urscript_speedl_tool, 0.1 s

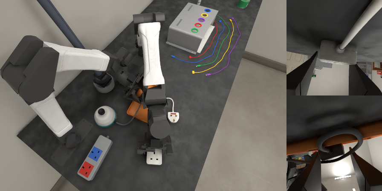R -20 574 305, 76 50 -42, 50 -2 86, 63. L 27 588 61, -4 67 -74, 100 -1 -6, 69. Camera 1413, -2 88 48, 100 3 0

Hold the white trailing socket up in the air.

speedl(in_tool([0.000, 0.000, 0.000, 0.00, 0.00, 0.03]), a=5) # right
rq_move(41) # right
speedl(in_tool([0.003, -0.001, 0.002, 0.00, 0.00, 0.00]), a=5) # left
rq_move(20) # left
